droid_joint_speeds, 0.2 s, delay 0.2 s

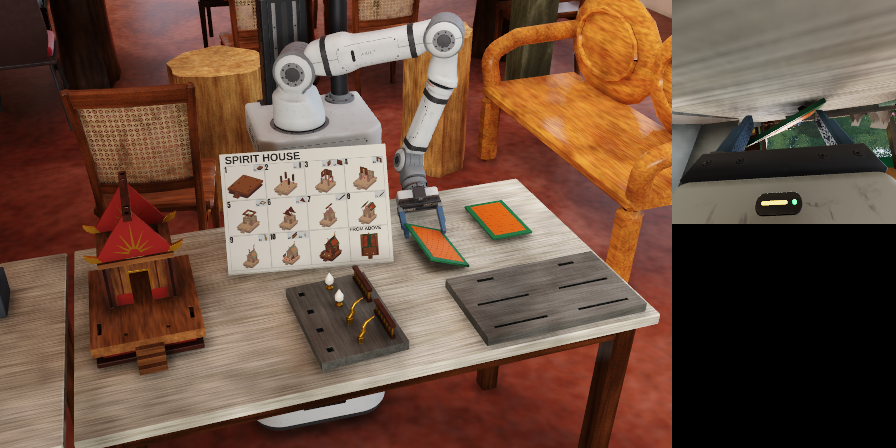R joints -66 70 128 -118 67 22, 376 266 23, 86 -7 -51, 11 99 4, 89. Torso joints 608. Base. Camera 1997 -363 1105, -83 20 -52, 24 97 -2

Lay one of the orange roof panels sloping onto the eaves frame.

[-0.05, -0.16, 0.03, 0.09, -0.07, -0.11, 0.41, 0.000, 0.000, 0.000, 0.00]
